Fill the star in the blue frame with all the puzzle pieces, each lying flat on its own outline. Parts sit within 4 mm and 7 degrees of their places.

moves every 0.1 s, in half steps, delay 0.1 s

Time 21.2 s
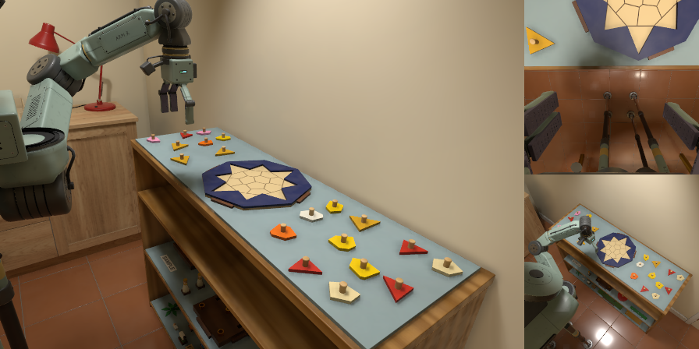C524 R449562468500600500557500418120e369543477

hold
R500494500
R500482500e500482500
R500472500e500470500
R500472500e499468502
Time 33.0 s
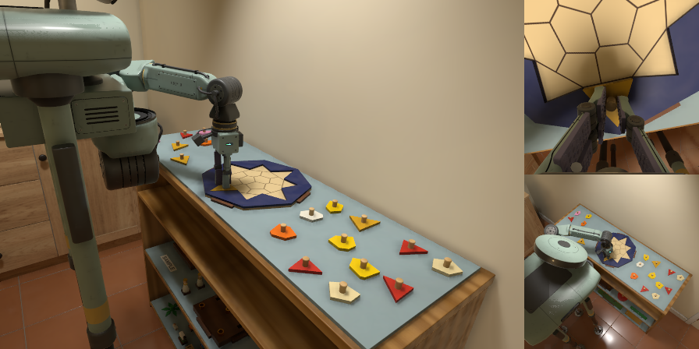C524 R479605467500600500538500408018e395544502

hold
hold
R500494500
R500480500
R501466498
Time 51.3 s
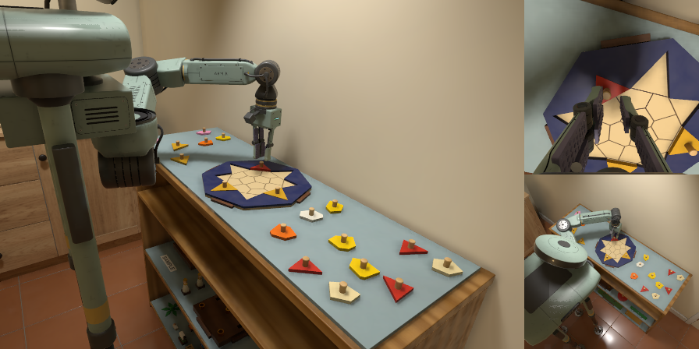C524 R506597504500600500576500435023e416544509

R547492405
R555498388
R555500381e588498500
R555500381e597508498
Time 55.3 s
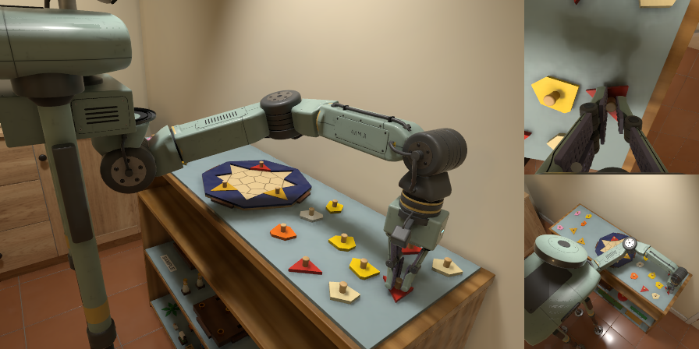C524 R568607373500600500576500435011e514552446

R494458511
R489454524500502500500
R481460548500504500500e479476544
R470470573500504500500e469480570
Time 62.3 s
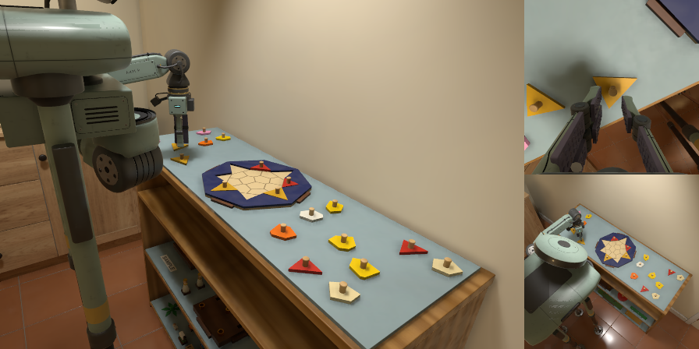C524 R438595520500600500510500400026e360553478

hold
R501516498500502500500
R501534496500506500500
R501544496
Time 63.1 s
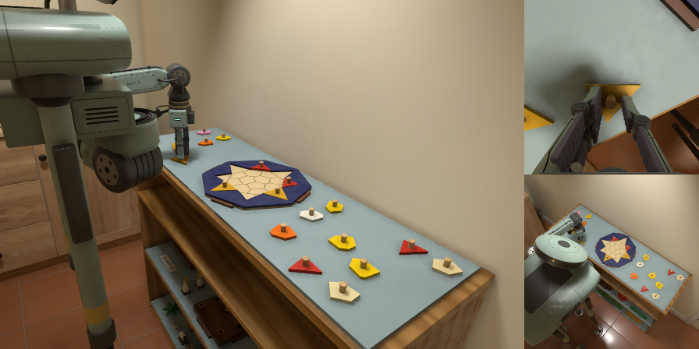C524 R438606520500600500506500400026e359558478

R500504500
hold
hold
R500486500
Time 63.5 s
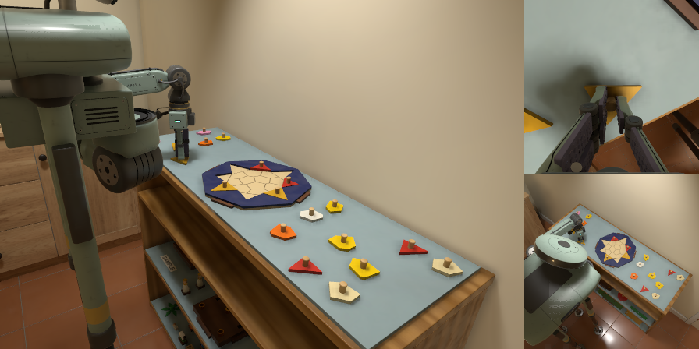C524 R438607520500600500506500400011e359559478

R501470498500498500500
R510458497500494500500
R522456494500488500500
R543460490500474500500e529454517
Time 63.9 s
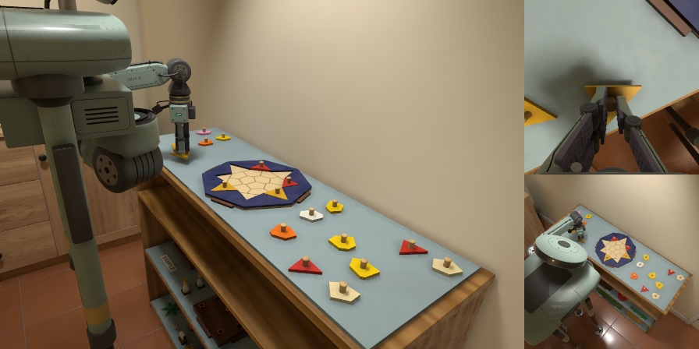C524 R439601519500600500508500400010e360556478

R563472483500462500500
R589484475500450500500
R605496472498442499500
R613500471500436500500e579470558
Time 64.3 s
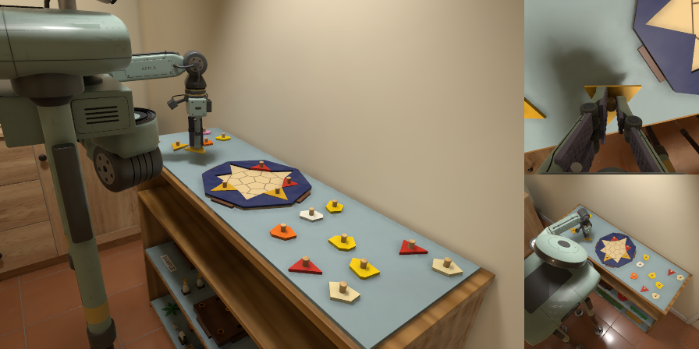C524 R455595515500600500538500408010e368546484

R610500471501436498500e583494563
R610500471501436498500e589504565
R611500469500434497500e597508561
R610500471500436497500e602512555
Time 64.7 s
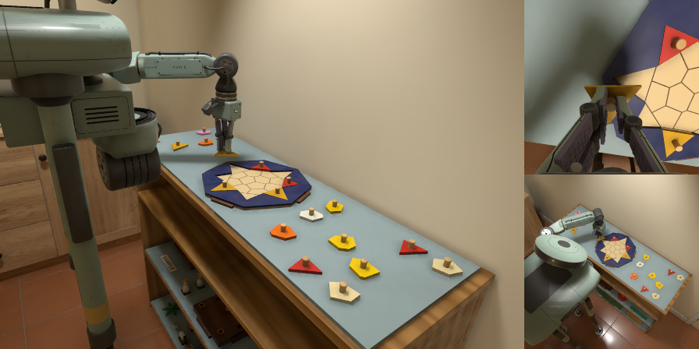C524 R478595509499600500576501435010e387542497

R611500469501436498500e606506546
R611500469500434500500e609504538
R610500471501434498500e609502528
R598500474501442498500
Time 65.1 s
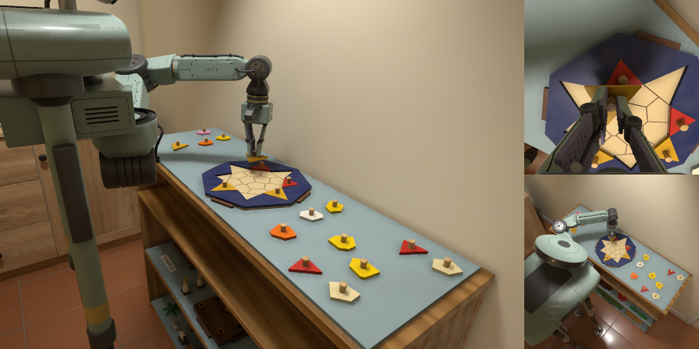C524 R502595502499600500597501477010e409543507

R583500477501452498500e581500509
R563502483500462497500e564516511
R543508490500474497500e544518508
R526518495500484500500
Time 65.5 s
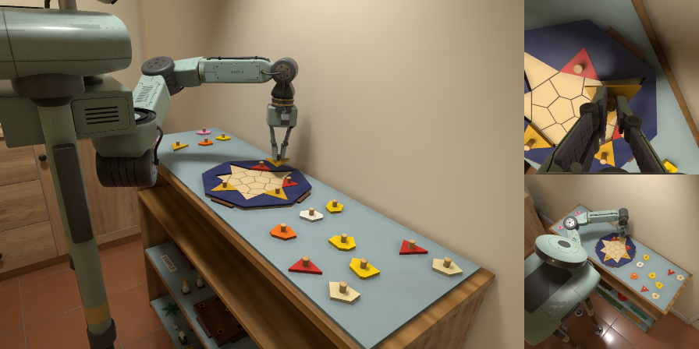C524 R518595498500600500600500509010e428544510

R514528495500490500500
R507530498
R502526501
R500516500
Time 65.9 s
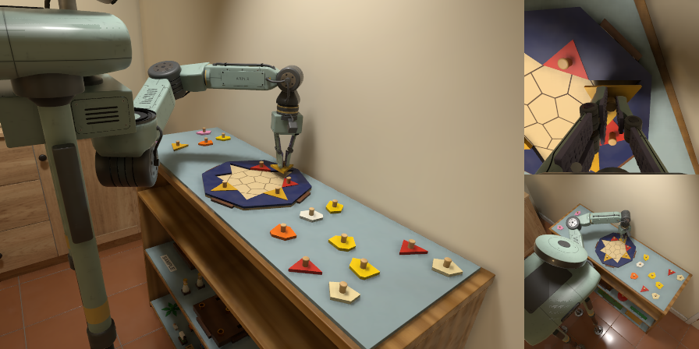C524 R521601497500600500599500515010e432547511

hold
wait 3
R499502502
R499506502
R499510502
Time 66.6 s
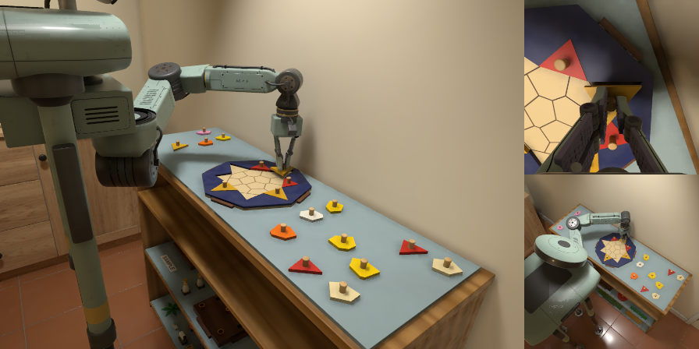C524 R521602497500600500599500515010e432548511

R502510501
R505510504
R508508503
R505506504
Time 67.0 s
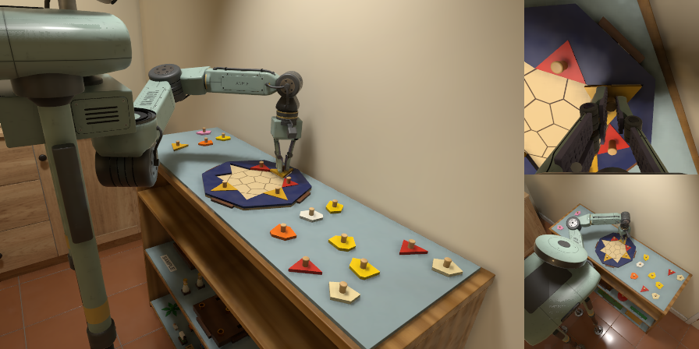C524 R521604497500600500599500515010e432549512

hold
R500502500
hold
hold
R500502500500498500511
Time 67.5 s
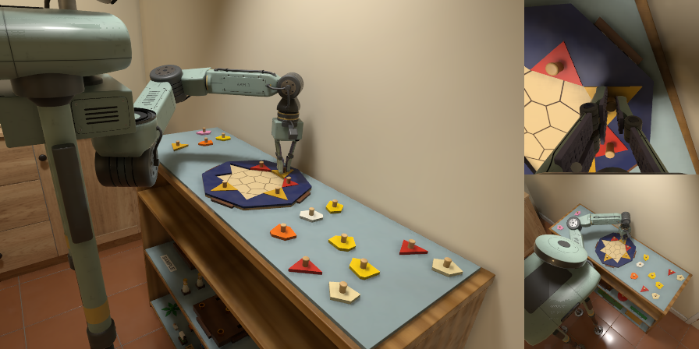C524 R522605498500600500599500515010e433550512

hold
hold
hold
R500496500
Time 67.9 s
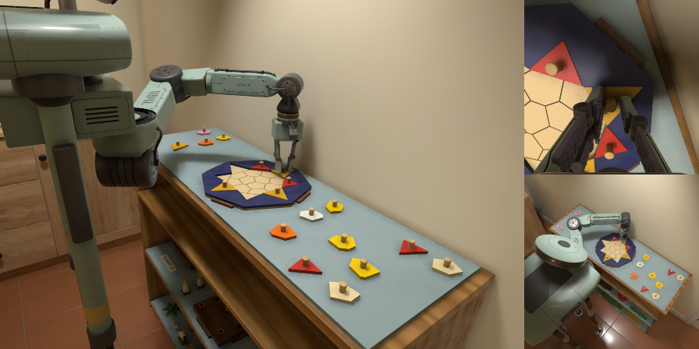C524 R522605498500600500599500516022e433550512

R500482500
R501466498500502500500e500480493
R501458488500506500500
R501460473500510500504
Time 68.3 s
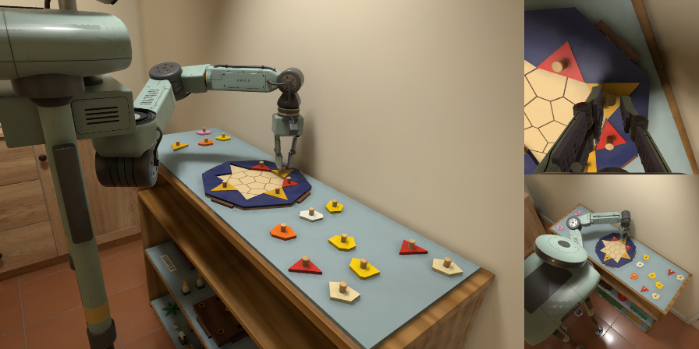C524 R522600497500600500599500515022e433548511

R502470451500520500500
R503482430500530500500
R505490401500540500500e532490494
R505498385500546500500e540490493
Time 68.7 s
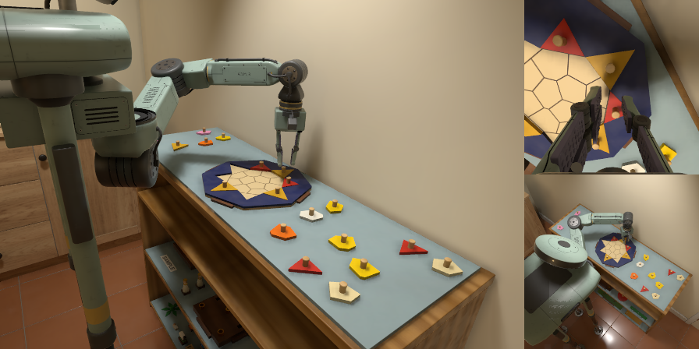C524 R522595485500600500600500498026e435545510

R504500380500548500500e552494492
R505500381499548502500e560498490
R506500376499550502500e569496485
R507500379499548502500e573494480
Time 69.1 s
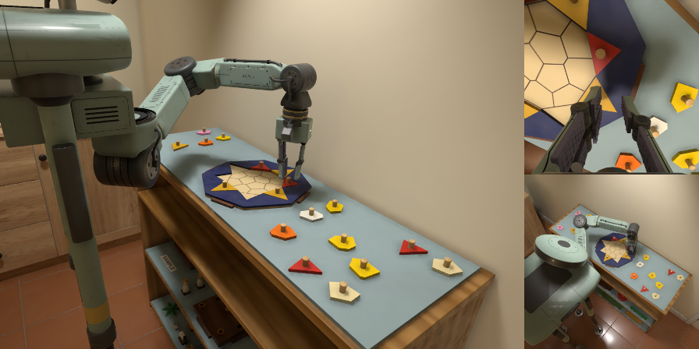C524 R523595460500600501593500463026e446543508

R505500381498548499500e577496475
R505500381498548499500e581498469
R505500378497548500500e588498461
R505500381499548502500e601520456
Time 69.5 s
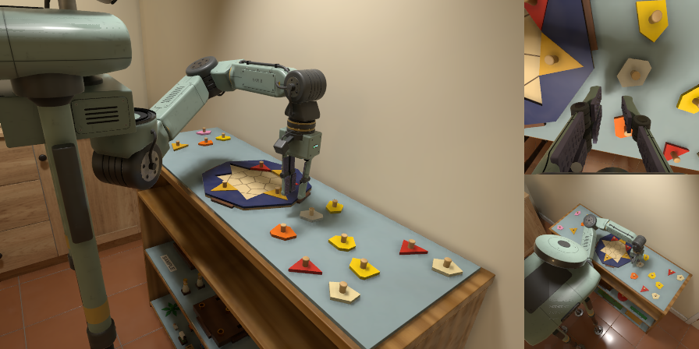C524 R524595434500600501574500433026e462542502

R506500384500548500500e606532450
R507502379498550499500e600520438
R505500381498548499500
R505500385498546499500
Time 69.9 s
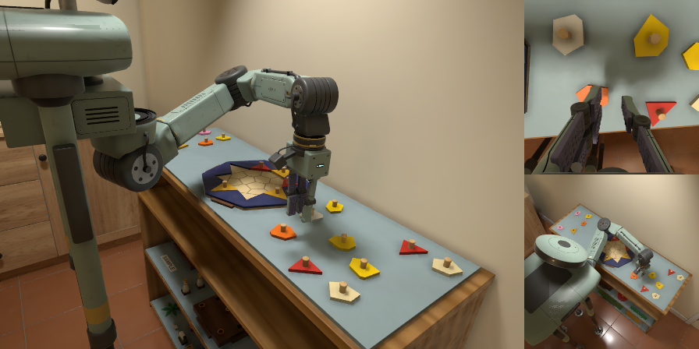C524 R525595411500600501549500413026e484545491

R504500402499540502500
R504500425499530502500
R502502448498520499500
R500504470498510499500
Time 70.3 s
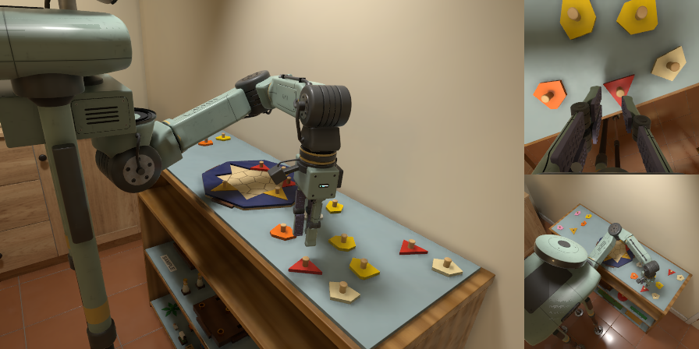C524 R526595389499600501520501402026e499546475

R501502488498506499500
hold
R500500500
hold
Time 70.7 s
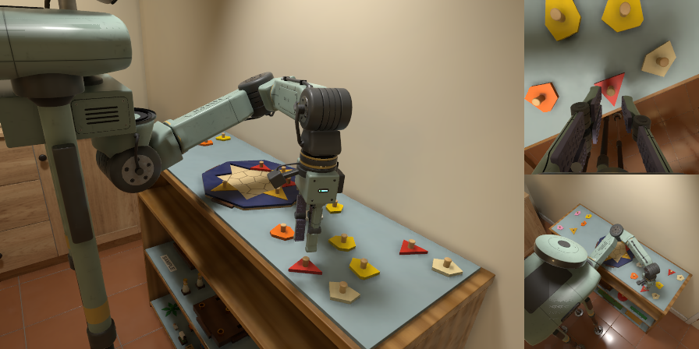C524 R526595386500600500516500401026e501546472

hold
R500504500
R500518503500502500500e500502500
R500532503500504500500
R499542502500504500500
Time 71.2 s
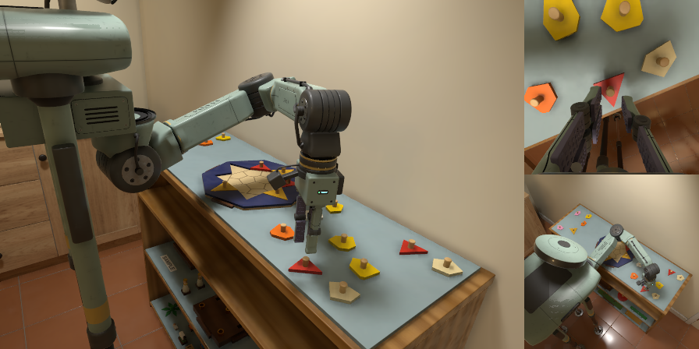C524 R526597386500600500515500401026e501546473

R500546500500504500500
R500534500
R500522500500500500474
R500510500
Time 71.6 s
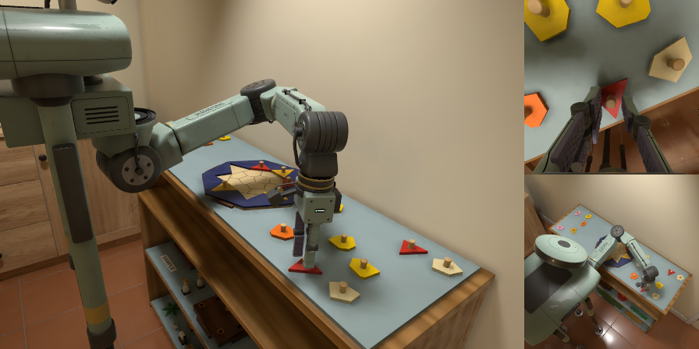C524 R526605387500600500513500401026e502551473

R500506500
hold
hold
hold
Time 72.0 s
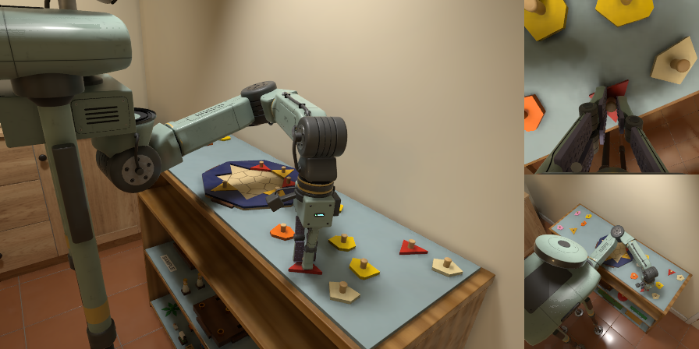C524 R526607387500600500513500401011e502551474

hold
hold
R500486500
R499470502
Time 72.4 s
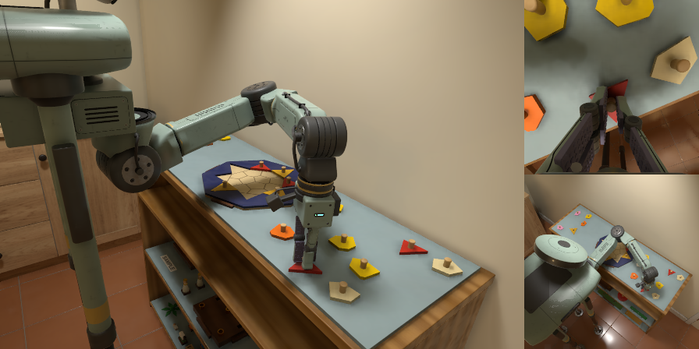C524 R526607387500600500513500401010e502551474

R494458511500496500500e487478507
R487456523500490500500e477472517
R478460546500480500500e461476538
R468470569500472500500e445486559
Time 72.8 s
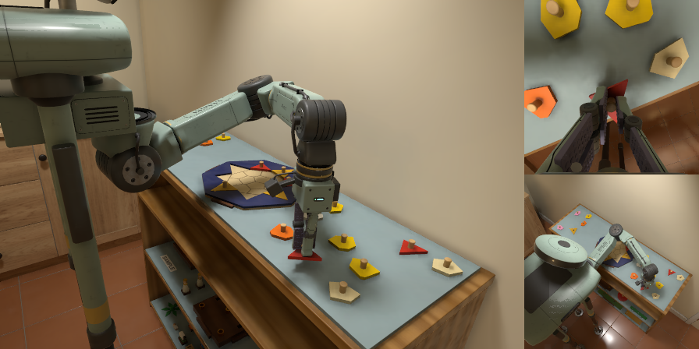C524 R525600388500600500515500401010e499547475

R455484592500462503500e422490579
R446496607500454503500
R444500616502450501500
R442500619502450501500
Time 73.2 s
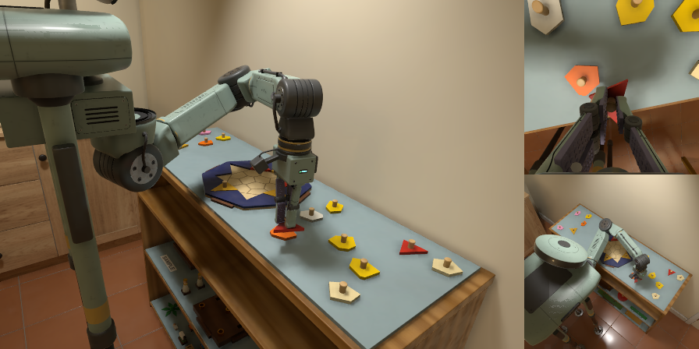C524 R516595407501600499542499409010e483545491

R442502619500450503500
R443502615500450503500e363516561
R444500616502450501500e354516550
R443500618502450501500e349522536
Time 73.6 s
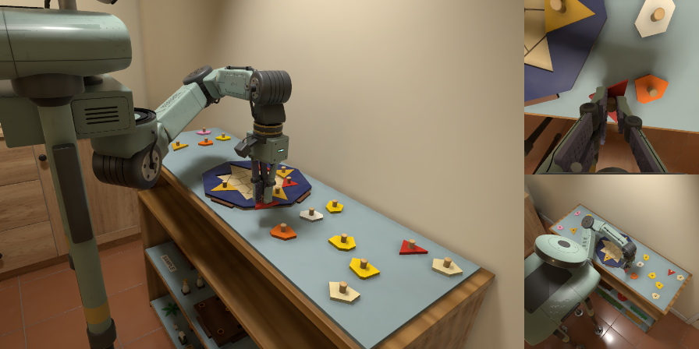C524 R506595429501600499569499427010e456549507

R442500619502450501500e350528522
R443502618502450501500e337500499
R443500618502450501500e342494483
R441500616502450501500e358500472
